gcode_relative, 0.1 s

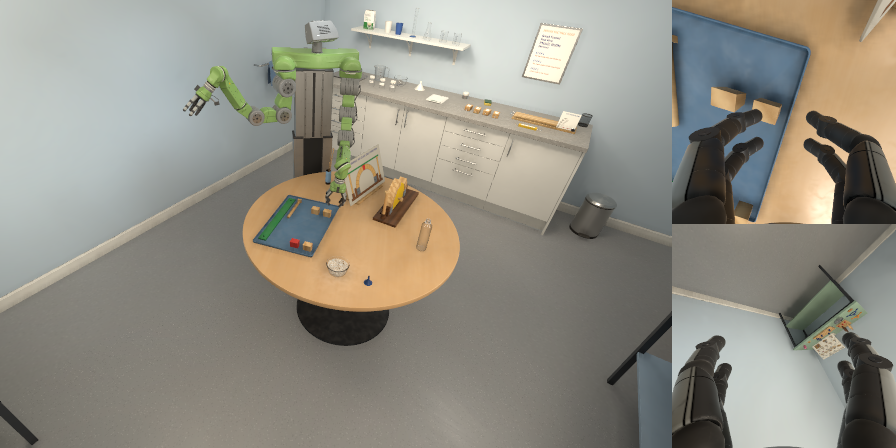R 267 -713 564, 24 -66 -71, 94 -3 34, 126, tips 18 -74 147, 18 74 147, -18 74 147, -18 -74 147. L 542 53 109, -6 -11 -99, 23 97 -12, 48, tips 18 32 146, 18 -32 147, -18 -32 147, -18 32 147. Base. Camera 2306 -318 1332, -77 17 -61, 17 98 6

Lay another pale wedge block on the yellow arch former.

T2 G91 G1 X1.4 Y-11.2 Z-5.6 A1.4 B-0.8 C-2.9 S48.8
